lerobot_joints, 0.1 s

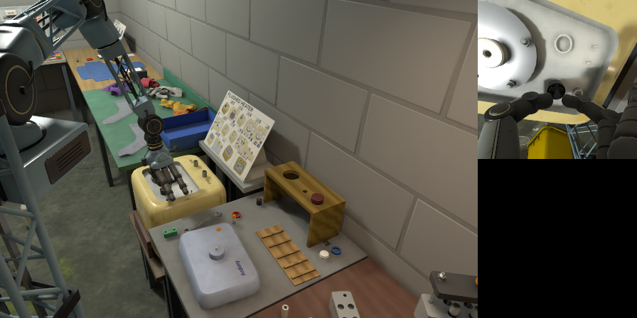R joints -15 75 -20 102 56 16 79, 612 -80 35, -6 -9 -99, -57 -81 11, 14, tips 0 -20 158, 30 125 157, 0 18 161, -30 125 157. Torso joints 822. Camera -455 -644 878, 83 19 -52, 23 -97 0
{"j1.pos": -14.9, "j2.pos": 75.2, "j3.pos": -20.1, "j4.pos": 101.7, "j5.pos": 55.6, "j6.pos": 16.3, "j7.pos": 78.5, "grip.pos": 9, "thumb_x.pos": 0.0, "thumb_y.pos": -19.6, "thumb_z.pos": 157.5, "index_x.pos": 30.3, "index_y.pos": 124.8, "index_z.pos": 156.5, "middle_x.pos": 0.0, "middle_y.pos": 17.7, "middle_z.pos": 160.5, "ring_x.pos": -30.3, "ring_y.pos": 124.6, "ring_z.pos": 156.8, "t1.pos": 821.9}

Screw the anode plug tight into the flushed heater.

{"j1.pos": -11.4, "j2.pos": 73.7, "j3.pos": -15.3, "j4.pos": 103.1, "j5.pos": 47.4, "j6.pos": 10.0, "j7.pos": 61.3, "grip.pos": 9, "thumb_x.pos": 0.0, "thumb_y.pos": -19.0, "thumb_z.pos": 157.7, "index_x.pos": 30.3, "index_y.pos": 124.2, "index_z.pos": 156.8, "middle_x.pos": 0.0, "middle_y.pos": 17.4, "middle_z.pos": 160.4, "ring_x.pos": -30.3, "ring_y.pos": 124.6, "ring_z.pos": 156.8, "t1.pos": 821.9}
